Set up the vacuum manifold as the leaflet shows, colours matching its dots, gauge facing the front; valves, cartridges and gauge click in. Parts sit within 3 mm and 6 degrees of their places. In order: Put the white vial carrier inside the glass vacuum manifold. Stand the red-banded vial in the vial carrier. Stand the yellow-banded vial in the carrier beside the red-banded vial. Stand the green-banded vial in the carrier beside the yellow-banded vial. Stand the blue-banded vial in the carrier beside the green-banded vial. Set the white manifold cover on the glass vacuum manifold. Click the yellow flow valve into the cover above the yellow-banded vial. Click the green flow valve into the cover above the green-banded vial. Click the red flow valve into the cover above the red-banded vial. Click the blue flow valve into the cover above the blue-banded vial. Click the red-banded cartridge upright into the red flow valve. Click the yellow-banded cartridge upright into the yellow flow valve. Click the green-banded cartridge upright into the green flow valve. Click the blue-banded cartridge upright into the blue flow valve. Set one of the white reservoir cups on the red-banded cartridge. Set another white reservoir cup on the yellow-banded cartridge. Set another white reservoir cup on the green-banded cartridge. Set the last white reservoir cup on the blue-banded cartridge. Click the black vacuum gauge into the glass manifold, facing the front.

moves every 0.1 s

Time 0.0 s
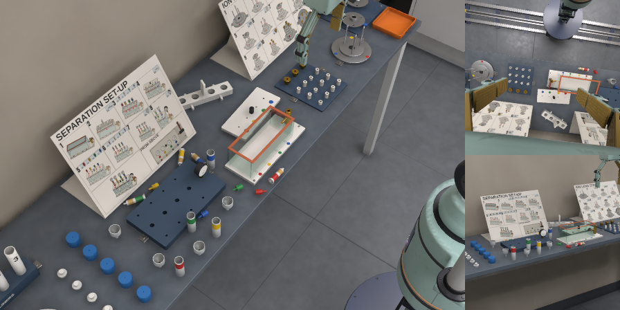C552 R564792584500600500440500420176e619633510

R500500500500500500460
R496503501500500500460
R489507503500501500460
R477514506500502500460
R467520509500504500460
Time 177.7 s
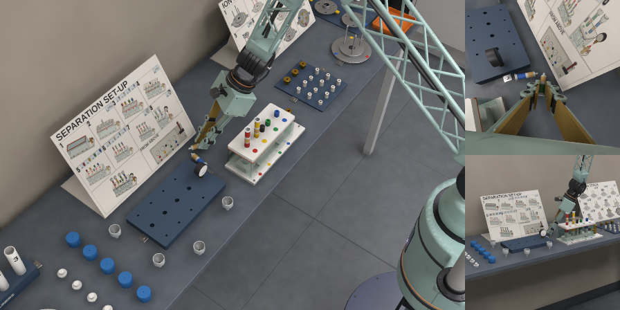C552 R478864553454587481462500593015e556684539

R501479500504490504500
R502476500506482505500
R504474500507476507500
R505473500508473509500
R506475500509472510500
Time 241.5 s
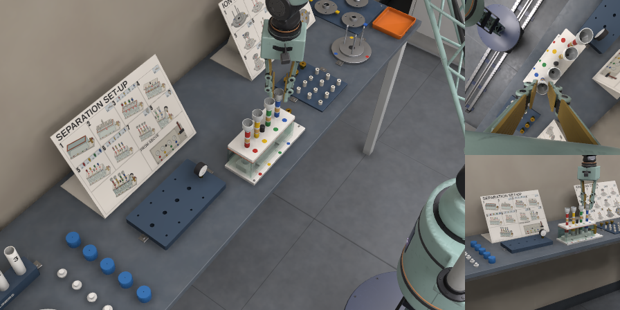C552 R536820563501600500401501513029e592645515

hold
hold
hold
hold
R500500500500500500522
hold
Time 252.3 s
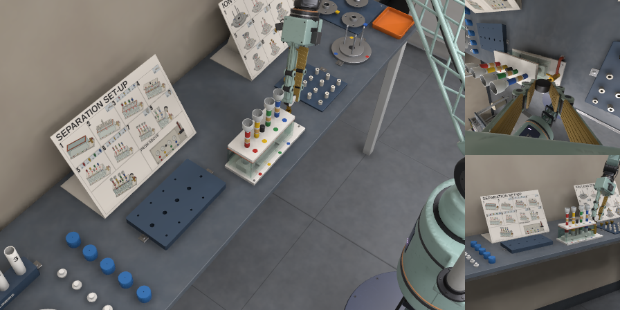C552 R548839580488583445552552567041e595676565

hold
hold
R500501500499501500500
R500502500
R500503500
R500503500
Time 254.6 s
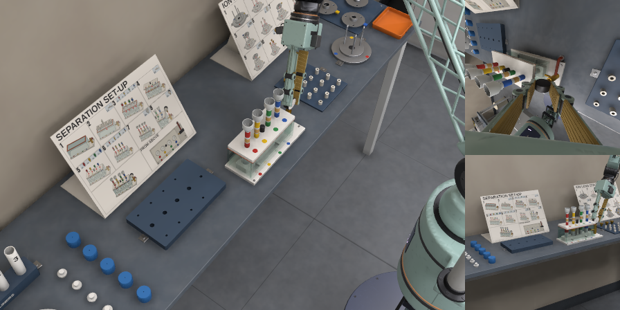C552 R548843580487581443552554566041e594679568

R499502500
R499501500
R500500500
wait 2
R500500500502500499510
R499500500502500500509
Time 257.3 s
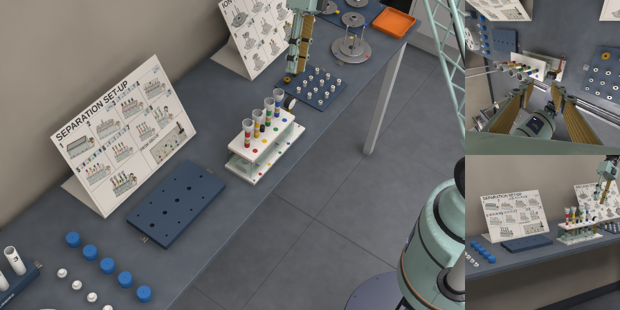C552 R550814588487583445552553567050e603665558

hold
hold
hold
hold
hold
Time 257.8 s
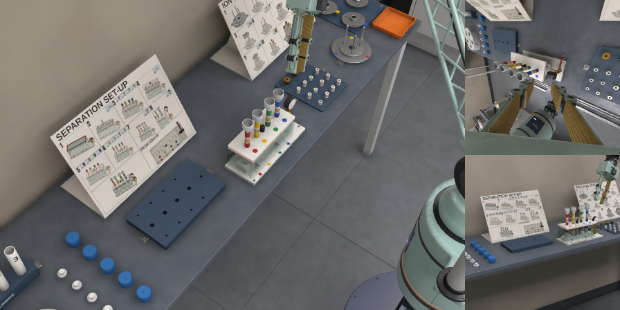C552 R550814588487582445552553567050e603665558

hold
hold
hold
hold
hold
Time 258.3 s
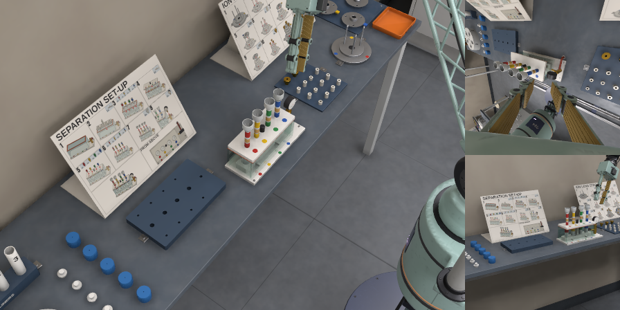C552 R550814588487582445552553567050e603665558

done
